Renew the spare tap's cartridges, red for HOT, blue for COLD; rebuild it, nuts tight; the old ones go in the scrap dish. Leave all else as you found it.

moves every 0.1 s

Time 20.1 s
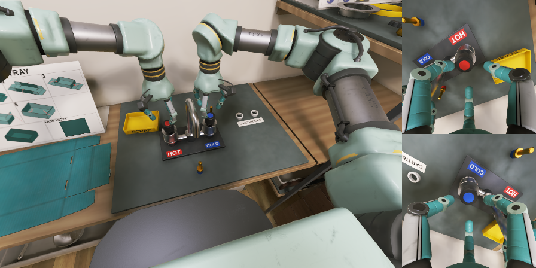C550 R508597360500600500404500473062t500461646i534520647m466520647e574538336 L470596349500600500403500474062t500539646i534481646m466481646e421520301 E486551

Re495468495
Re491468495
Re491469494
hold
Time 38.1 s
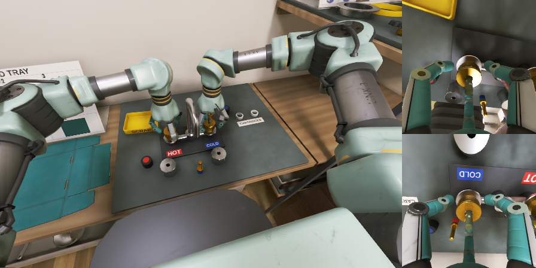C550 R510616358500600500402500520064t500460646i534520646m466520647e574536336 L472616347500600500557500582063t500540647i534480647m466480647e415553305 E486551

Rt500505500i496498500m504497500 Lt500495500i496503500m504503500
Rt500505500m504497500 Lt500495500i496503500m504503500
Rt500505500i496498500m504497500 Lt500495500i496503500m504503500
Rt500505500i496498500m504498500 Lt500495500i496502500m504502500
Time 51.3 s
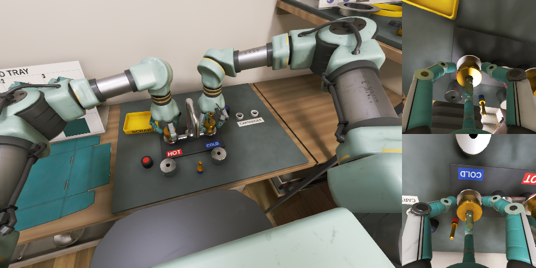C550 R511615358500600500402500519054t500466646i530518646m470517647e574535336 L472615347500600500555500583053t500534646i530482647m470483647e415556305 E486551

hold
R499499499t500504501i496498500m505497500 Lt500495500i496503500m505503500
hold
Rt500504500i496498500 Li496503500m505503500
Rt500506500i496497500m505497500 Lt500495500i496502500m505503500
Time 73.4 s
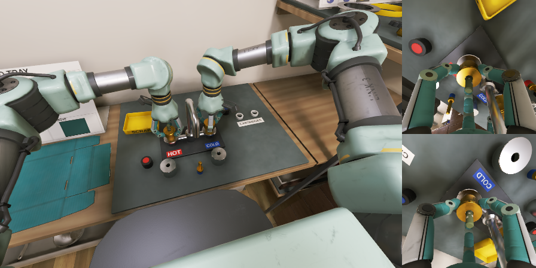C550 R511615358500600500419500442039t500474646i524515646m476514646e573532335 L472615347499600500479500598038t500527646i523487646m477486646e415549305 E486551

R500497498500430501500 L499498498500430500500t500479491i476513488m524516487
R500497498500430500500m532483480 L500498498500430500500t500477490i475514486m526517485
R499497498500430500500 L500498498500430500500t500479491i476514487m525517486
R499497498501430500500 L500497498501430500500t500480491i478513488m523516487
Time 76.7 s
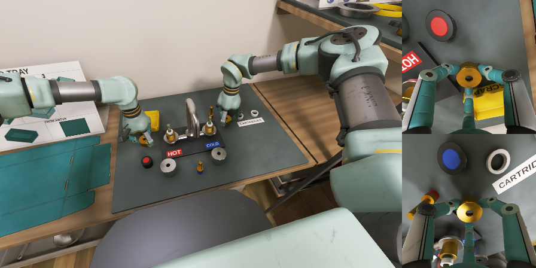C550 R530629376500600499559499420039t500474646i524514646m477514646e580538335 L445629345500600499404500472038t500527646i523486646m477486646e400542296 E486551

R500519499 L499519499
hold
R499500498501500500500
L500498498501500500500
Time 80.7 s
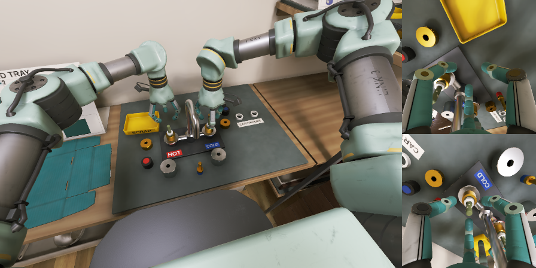C550 R511609358501600500418501442053t500466646i530517646m471517647e572527334 L466613366500600499474500597053t500535647i530483646m470483647e426550308 E486551

hold
R500499499t500504500i497498500m504498500
R500501499t500512500i490495500m510494500
R500503499t500502499i497498499m504498499
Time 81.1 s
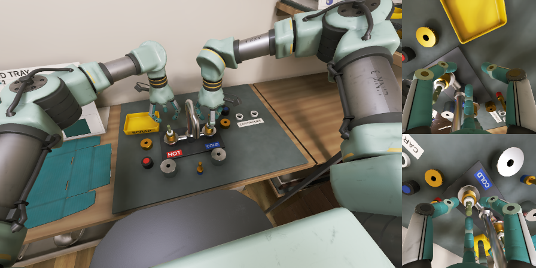C550 R511609358500600500418500442045t500470647i527515646m474515647e572527334 L466613367500600500474500597053t500535647i530483646m470483647e426550308 E486551

R500505499t500511496i485492494m514492494
R499505499t500504500i496498500m504498500
R499505498t500502502i499500502m501499502
R499505498t500500502i502501503m498501503
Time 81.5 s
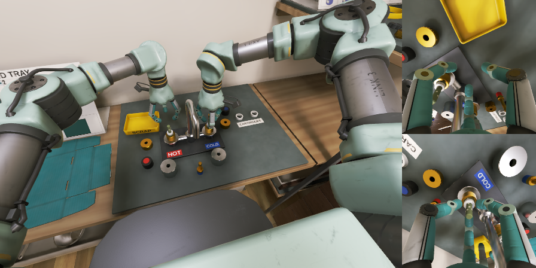C550 R511612358500600500418500442031t500476647i520512646m481511646e572528334 L466613367500600500474500597053t500535647i530483646m470483647e426550308 E486551

R500505498t500507497i491495496m509494496
R500505498t500501500i499500500m501499500
R500505499t500499501i501501501m498501501
R499505499m495503502
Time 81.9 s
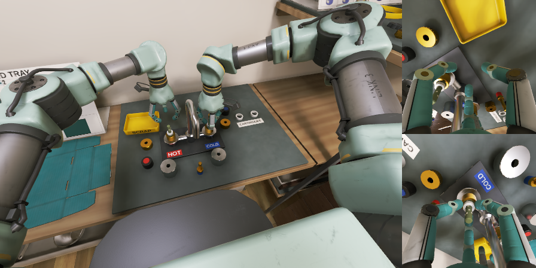C550 R511614358500600500418500442025t500478646i517510646m483509646e572529335 L466613367500600500474500597053t500535647i530483646m470483647e426550308 E486551

R499505499i502501501
R499505498
R500505498
R500505498
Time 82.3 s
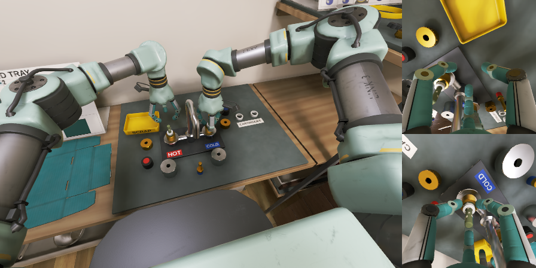C550 R511616358500600500418501442029t500477647i519511646m480511647e572531335 L466613367500600500474500597053t500535647i530483646m470483647e426550308 E486551

R500505499
R500504499
R500499499
R500498498
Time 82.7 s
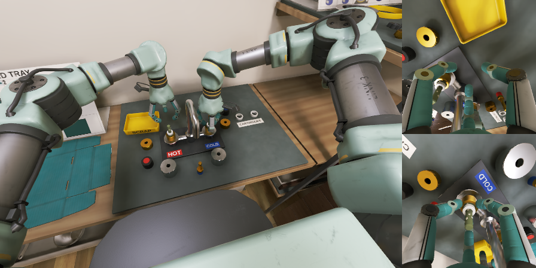C550 R511617358500600500418501442030t500477647i519512646m480511646e572531336 L466613367500600500474500597053t500535647i530483646m470483647e426550309 E486551

hold
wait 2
Ri500499500
Rt500502499m500501500 Lt500499500m501501500
Rt500506500 Lt500490500i492504501m509505500
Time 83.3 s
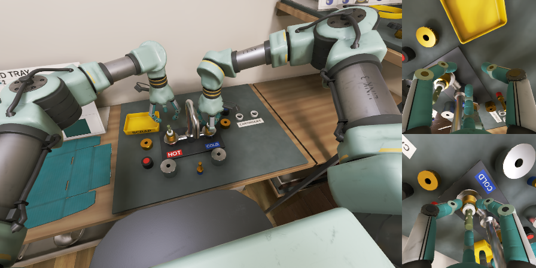C550 R511617358500600500418500442030t500477647i520511646m480511647e572531335 L466613367500600500474500597052t500535647i530483646m471483647e426550308 E486551

L499498498t500488500i490506501m511507500
R499498499t500502499i496498498m505497498 Lt500488500i489506500m510506500
Rt500503497i492496497m508495497 Lt500494499i494503499
Li496502498m504502498
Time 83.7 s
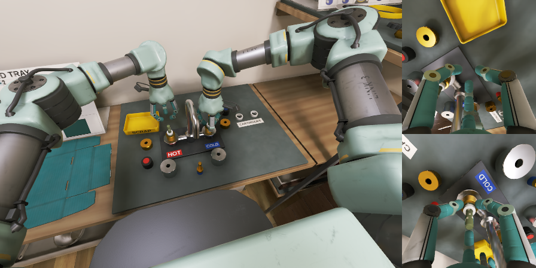C550 R511617358500600500418501442027t500480647i518511646m481511646e572531335 L466613366500600500474500597029t500522647i520489647m481489647e425550308 E486551

Rt500505498i493496498m507496498 Lt500494497i491505496m509505496
R500494499t500504499i492496497m508496497 L502493498t500498499i497502499m504502498
R500485499t500505499i491496497m509496497 L505485498t500495498i494504497m507504497
R500472499t500506498i490495496m510495496 L513471496t500493497i491505495m510506495
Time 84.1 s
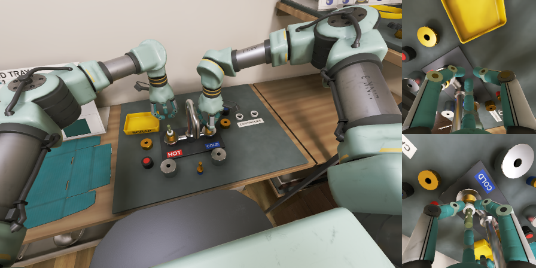C550 R511616358501600500418500442022t500483645i517509646m483509646e572530335 L466613366500600500474500597017t500518645i514492645m487492644e426549308 E486551

R500460498t500507497m510495495 L521457494i491505496m509505496
R503458501t500508497i490494495m510495495 L529447491t500505503i506496504m492495504
R507463506t500509496i489494494m510494495 L535443491
R517473517t500509496i487493493m511493494 L539443490
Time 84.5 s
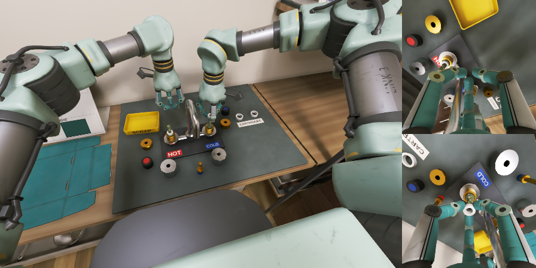C550 R512603359500600501418501442018t500484645i515508645m485509645e574523333 L475596365500600500474500597016t500517646i513492645m487492645e431539309 E486551

R529483529t500510495m512492493 L542445490
R539492539 L546449489
R545499543 L550454488
R545504544500500500500 L551466488i501500500
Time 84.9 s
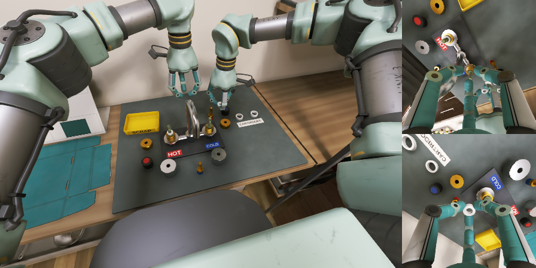C550 R521599369500600500418500442018t500484645i515508645m485508645e579523331 L488581362500600500474500597023t500520647i517490647m483490647e444528308 E486551

R544507542i487492492 L548482488
R537507536 L542506489e538504499
R528505527 L534530490e526517502
R517503516 L524549492
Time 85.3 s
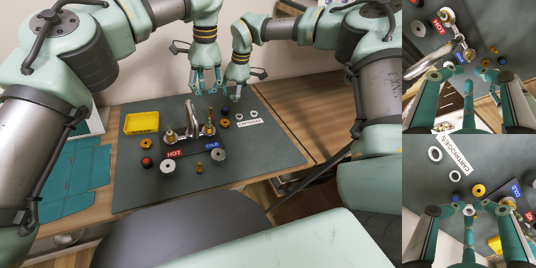C550 R535602384500600499418500442018t500484645i515508645m485508645e580527332 L505578359499600500474500597024t500520647i517490647m483490647e456526308 E486551

R508501507 L516560494
L508561496
L504556497
L501548497
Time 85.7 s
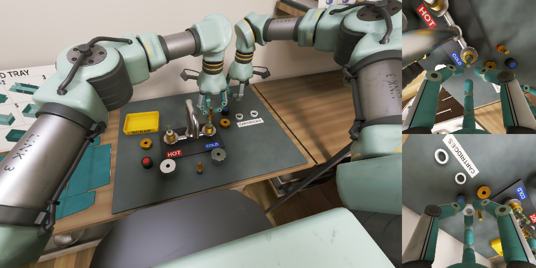C550 R538602386500600500418500442018t500484645i515508645m485508645e581528332 L510596358500600499474500597024t500520647i517490647m483490647e458539310 E486551

L500541497
L499535497
L499530498
L499521498e504514500
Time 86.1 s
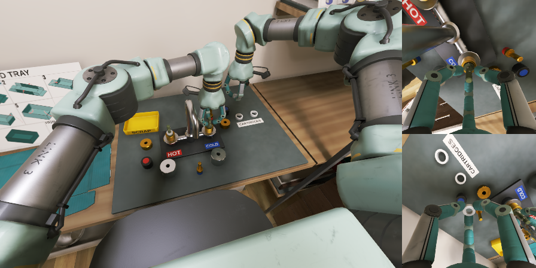C550 R538602386500600500418500442018t500484645i515508645m485508645e581528332 L510612358500600499474500597024t500520647i517490647m483490647e457548311 E486551

Ri488492494
hold
hold
L499498498
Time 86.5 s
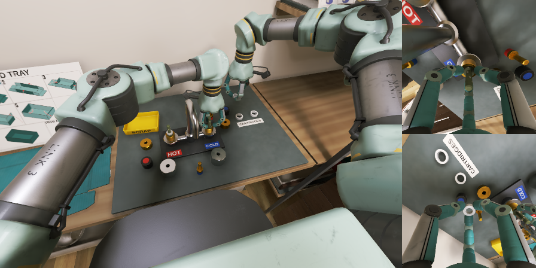C550 R538602386500600500418500442018t500484645i515508645m485508645e581528332 L510615358500600500474500597024t500520647i517490647m483490647e457548311 E486551

hold
hold
L498498498
Rt500511495i487492493m511491494
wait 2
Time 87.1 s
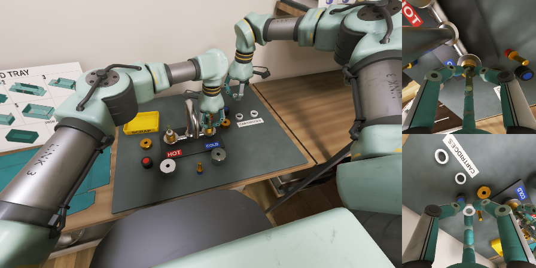C550 R538602386500600500418500442018t500484645i515508645m484508645e581528332 L510615358500600500474500597024t500520647i517490647m483490647e457548311 E486551

Lt500495500i496502500m504503500
hold
Lt500495500i496502500m505503500
Lt500495500i496503500m505503500
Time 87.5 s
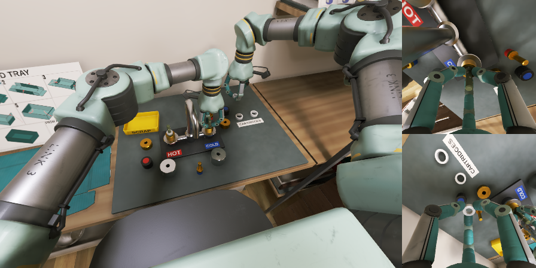C550 R538602386500600500418500442018t500484645i515508645m484507645e581528332 L510615358500600500474500597014t500514647i514492647m487493647e457548311 E486551

Lt500495500i496503500m505503500
Lt500495500i495503500m505503500
Lt500500499i495502500m501500500
Lt500494497i493504496m508505495
Lt500485491i483510488m519511487
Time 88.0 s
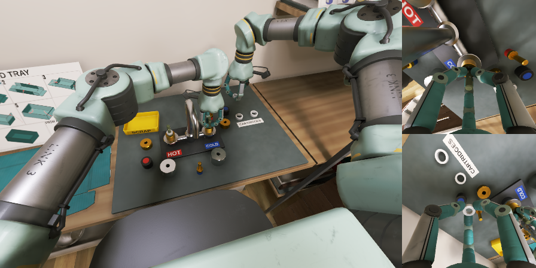C550 R538602386500600500418500442018t500484645i515508645m484507645e581528332 L510615358500600500474500597009t500513647i511494648m489494648e457548311 E486551

Lt500481490i479512485m522513484
Li481511486
Rt500511494i488491493m513493493 Lt500483491m521512486
L499496498
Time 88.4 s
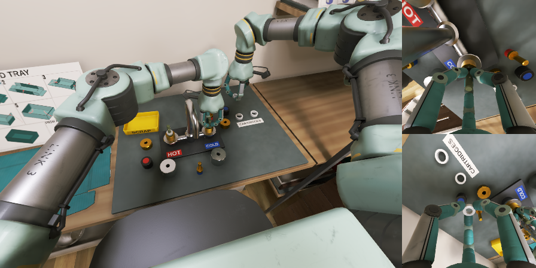C550 R538602386500600500418500442018t500484645i515508645m484508645e581528332 L510615358500600500474500597006t500511646i509495646m490494646e457548311 E486551

L499487498
L499475498
L499457499500501500500t500481489i479513484m523514483
L497443499t500479487i476514481m526516480
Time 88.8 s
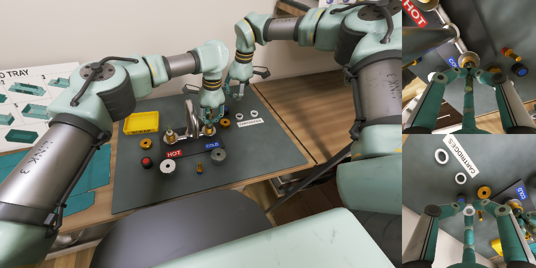C550 R538602386500600500418500442018t500484645i515507645m485508645e581527331 L510607357500600499474501597006t500511646i509495646m490494647e457545310 E486551

L495433498500502500500t500477486i474516479m528517477
Ri488492493m511491494 L491430498500502500500t500480488i477514482m525516481
L484430500500502500500t500483490i480512485m522514484e500460492
L476433502500503500500t500481489i477513483m524516482
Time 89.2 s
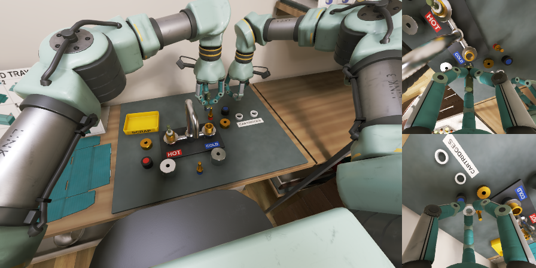C550 R538602386500600500418500442018t500484645i515508645m484508645e581528332 L508587358500600500476500597006t500511646i509495646m490494647e456532309 E486551

L463440503500503500500t500478487i475515480m527517479
L452451504500503500500t500477486i474516479m528518477
L440468505500503500500
L434486506500503500500
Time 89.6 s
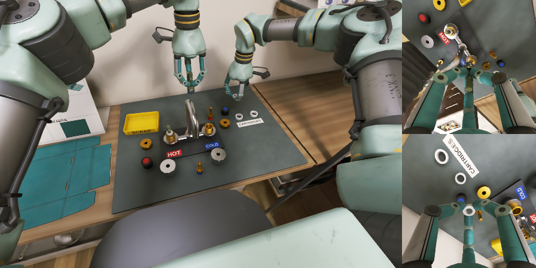C550 R538602386500600500418500442018t500484645i515508645m484508645e581528332 L491569360500600500480500598005t500510646i509495646m491494647e447522307 E486551

L431504507500503500500
L432517507500503500500
L434527507500503500500e454523499
L437533506500503500500
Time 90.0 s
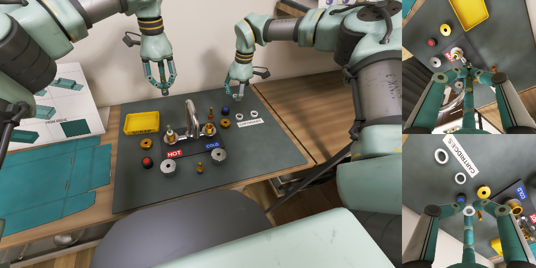C550 R538602386500600500418500442018t500484645i515508645m484508645e581528332 L468575363500600500484500599005t500510646i509495646m491494647e430526306 E486551

L440538505500503500500
L442541505500503500500
L444544505500503500500
L446546505500503501500
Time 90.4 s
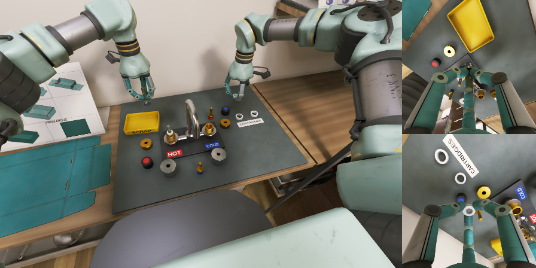C550 R538602386500600500418500442018t500484645i515508645m484508645e582528332 L449589365500600500487501599005t500510646i509495646m491494647e416536304 E486551

L448548505
L451550504500502500500
L454551504500502500500
L461550502501502500500
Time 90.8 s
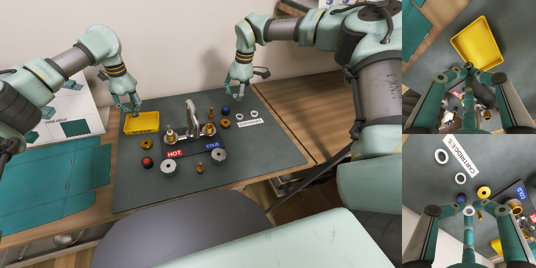C550 R538602386500600500418500442018t500484645i515508645m484508645e582528332 L433607367500600499490501599005t500510646i509495646m491494647e408549301 E486551

L471542501
L482531500501501500500
L492517499
Lm527519477
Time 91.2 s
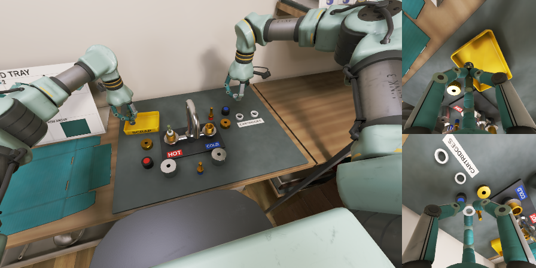C550 R538602386500600500418500442018t500484645i515508645m484508645e582528332 L427617368500600500491500600005t500510646i509495646m491494647e406558300 E486551

hold
hold
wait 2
Rm512493493
hold
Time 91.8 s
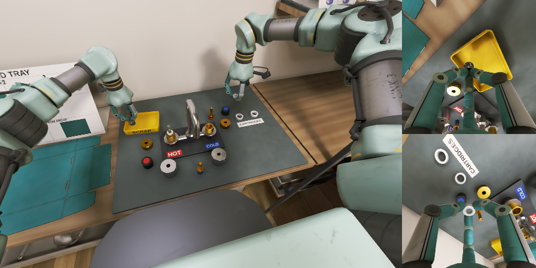C550 R538602386500600500418500442018t500484645i515508645m484508645e582528332 L426618368500600500491500600005t500511646i509495646m490494647e406558300 E486551

hold
L501498498
hold
hold
hold
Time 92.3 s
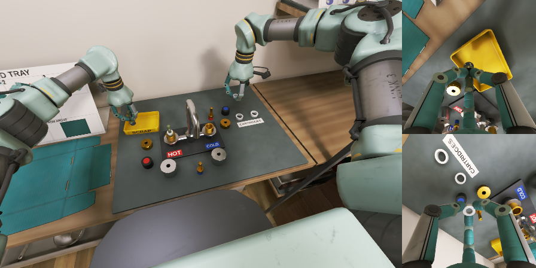C550 R538602386500600500418500442018t500484645i515508645m485508645e582528332 L427617368500600500491500600005t500511646i509495646m490494647e406558300 E486551

L500504498e506502504
L499511498e506506503
L499516498e506509502
Rm511492494 L499518498
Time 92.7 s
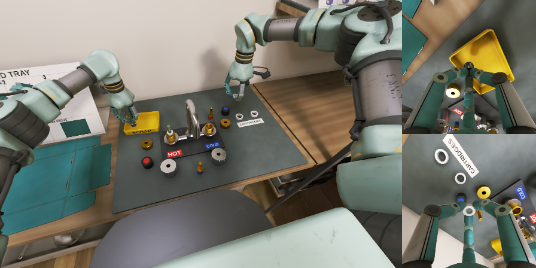C550 R538602386500600500418500442018t500484645i515508645m485508645e582528332 L427621368500600500491500600005t500511646i509495646m490494647e406560300 E486551

L500517498
L500515498
L500509498
hold
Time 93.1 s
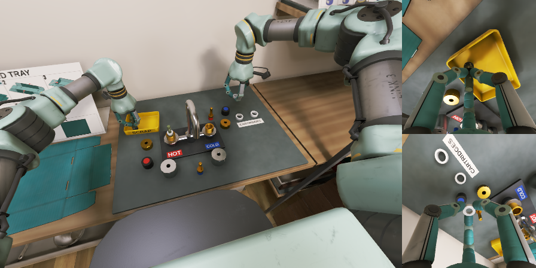C550 R538602386500600500418500442018t500484645i515508645m485508645e582528332 L427627368500600500491500600005t500511646i509495646m490494647e407563300 E486551

hold
hold
L500499498t500488494i486509491m514511491
Lt500500501i499500500m501500500
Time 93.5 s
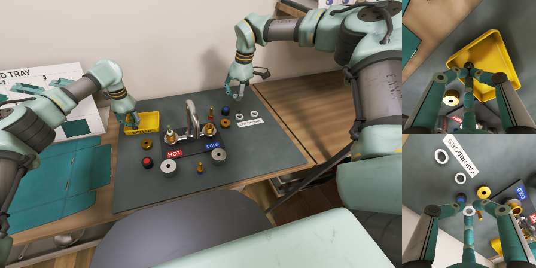C550 R538602386500600500418500442018t500484645i515508645m485508645e582528332 L427627368500600500491500600006t500511647i510495646m490494647e407563300 E486551

Lt500501500i501499500m499499500
Lt500502500i502499500m498499500
Lt500503499i502499499m497499499
Lt500508499i506496499m493496499
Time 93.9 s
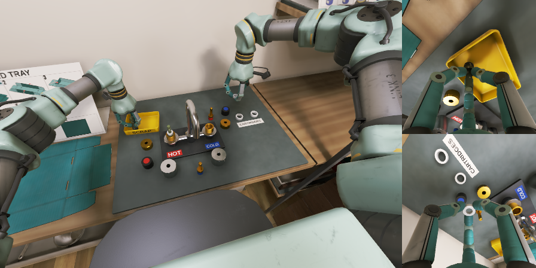C550 R538602386500600500418500442018t500484645i515508645m485508645e582528332 L427627368500600500491500600012t500514647i512493646m488493647e407563300 E486551

Li507496500
Lt500505500i505497500m495497500
hold
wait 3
L500493498
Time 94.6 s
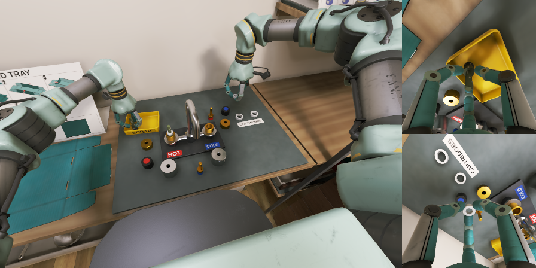C550 R538602386500600500418500442018t500484645i515508645m485508645e582528332 L427627368500600500491500600026t500521646i518490646m482489646e407563300 E486551

L500484498
L500472498
L500461498
L506458493
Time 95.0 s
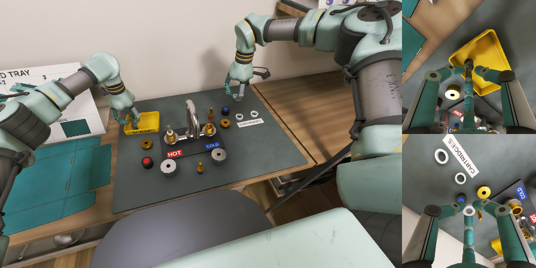C550 R538602386500600500418500442018t500484645i515508645m485508645e582528332 L427622368500600500491500600026t500521646i518490646m482489646e406559300 E486551

L514461484
L526467473
L536471463
L544474456e490477493
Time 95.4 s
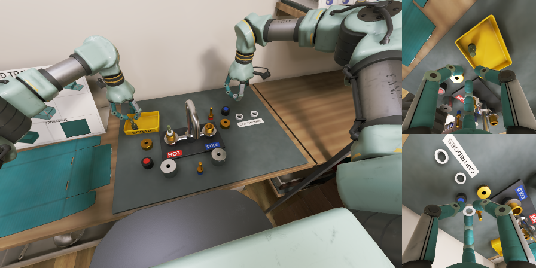C550 R538602386500600500418500442018t500484645i515508645m485508645e582528332 L434608361500600500491500600026t500521646i518490646m482489646e402552298 E486551

Rt500512494m510492495e494501502 L548478452
L550480451
L550481451
L550483451
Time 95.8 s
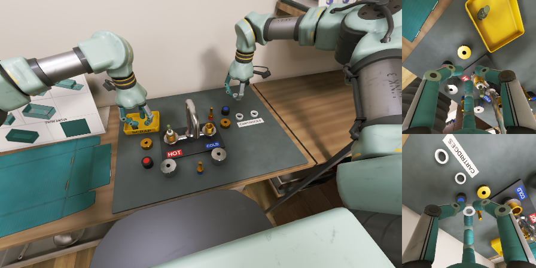C550 R538602386500600500418500442018t500484645i515508645m484508646e581527332 L451601346500600501491499600026t500521646i518490646m482489646e400542296 E486551

L551485451
L551485452
L552485452
L551486452
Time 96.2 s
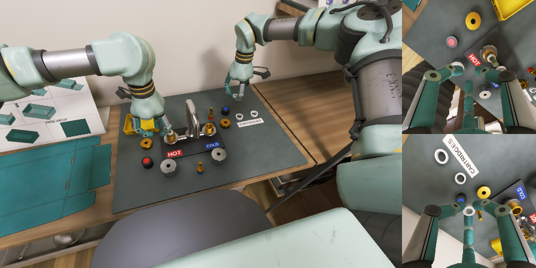C550 R538602386500600500418500442018t500484645i515508645m484508646e581527332 L468596330500600500491500600026t500521646i518490646m482489646e405534298 E486551

L552488452
L550490454501494500500
L548492458504482501500
L543495464508470502500
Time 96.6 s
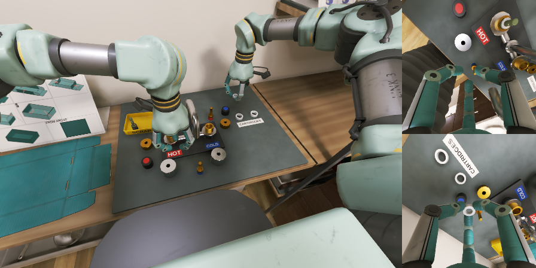C550 R538602386500600500418500442018t500484645i515508645m484508646e581527332 L485593315499600502484498599026t500521646i518490646m482489646e417525302 E486551

Ri489491493m512492493 L539498469511462502500
L535503477512458501500e553466499
L531509485513456499500e553473498
L525516496514456497500e549482498
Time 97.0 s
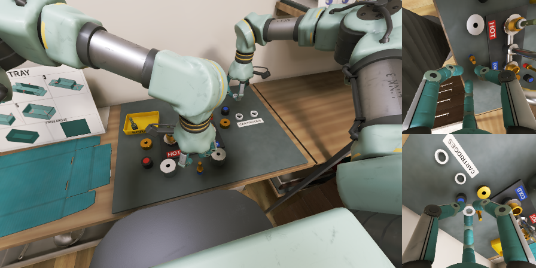C550 R538602386500600500418500442018t500484645i515507645m484508645e581527332 L498593308493599513442485580026t500521646i518490646m482489646e436512302 E486551

L516523506515456496500e542490499
L507528515516456494500e535498501
L500532519517456493500e531504502
L497533517516461493500
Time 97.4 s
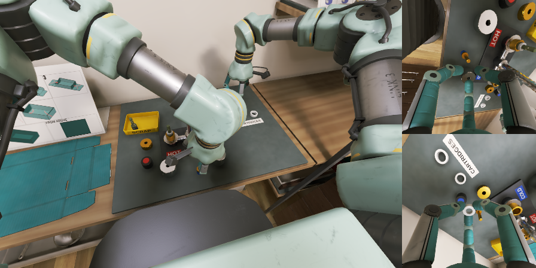C550 R538602386500600500418500442018t500484645i515507645m484508645e580527332 L502603312488596526410478538026t500521646i518490646m482489646e450510302 E486551

L497531512513469493500
L498523506509480495500
L499512502505489497500
hold
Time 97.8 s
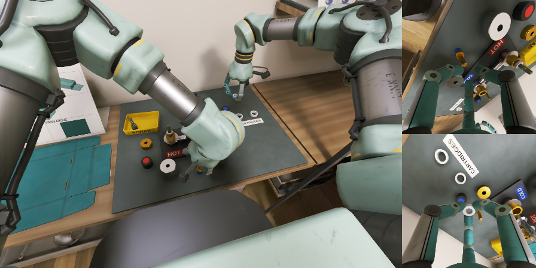C550 R538602386500600500418500442018t500484645i515507645m484508645e581527332 L501611316484593534402481508026t500521646i518490646m482489646e457512302 E486551

hold
hold
L499508498
L499517498t500496499i496502499m504503499
